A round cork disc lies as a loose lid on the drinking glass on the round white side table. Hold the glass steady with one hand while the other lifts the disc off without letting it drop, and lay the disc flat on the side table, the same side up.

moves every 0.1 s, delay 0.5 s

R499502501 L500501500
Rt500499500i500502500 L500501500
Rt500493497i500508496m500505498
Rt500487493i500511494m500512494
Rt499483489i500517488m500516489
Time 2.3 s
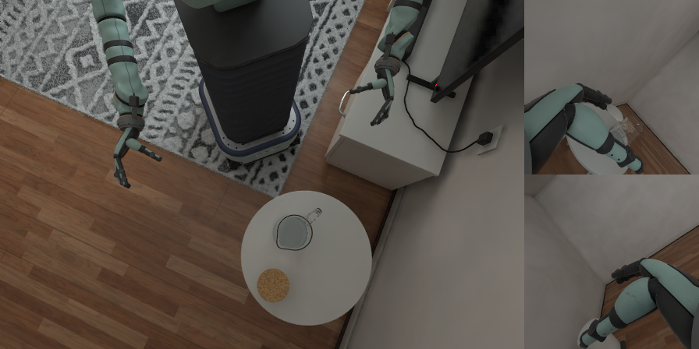C579 R425691292565510425424497435080t513490603i518589604m503590605e400670408 L567694335417509445444491583081t513510603i518411604m503411605e601656440

Rt500485488i500516488m500515488
Ri500511491m500511491
Ri500506494
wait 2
R499504500 L500503500
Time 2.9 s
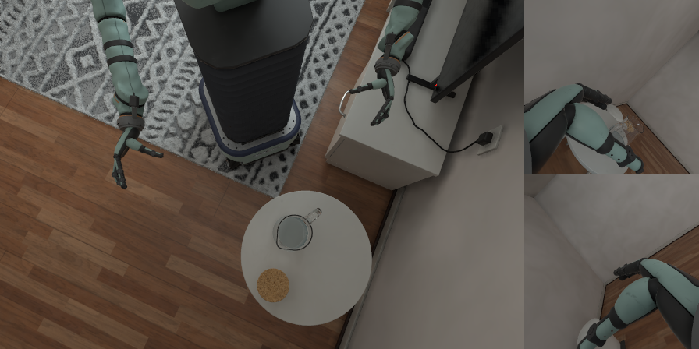C579 R425691292565510425424497435080t512475595i518601598m503602598e400670408 L567694335417509445444491583081t513510603i518411604m503411605e601656440

R499509500e504505503 L500508500e504500501
R499514501e505509503 L500513500e505505500
R499519501e505513504 L500518500e505510500
R499522500e502515502 L500521500501500500500e505512500
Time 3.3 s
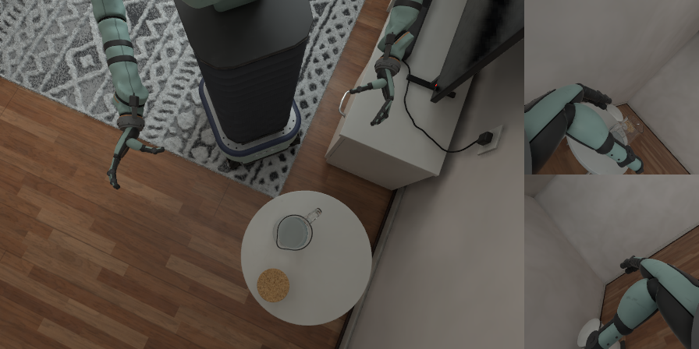C579 R425691292565510425424497435080t513469589i518609590m503611591e400670408 L567694335417509445444491583081t513510603i518411604m503411605e601656440

R500527500501500500500e499516500 L500526500e505515499
R500529500e498516499 L500528500e504517498
R499525500e500515501 L500524499e504516499
R499522501e501514502 L500521500e504514500
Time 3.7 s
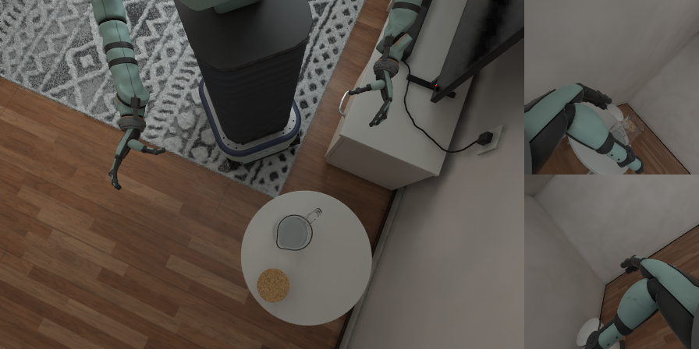C579 R424695292565510425424497435080t513469589i518610590m503611591e400674407 L567698335417509445444491582081t513510603i518411604m503411605e602659439

R499520501e502514503 L500520501e504513501
R499521501e501514502 L500520500e504514501
R499523501500500500500e500514501 L500522500e504515500
R499522501e501514502 L500521500e504514501
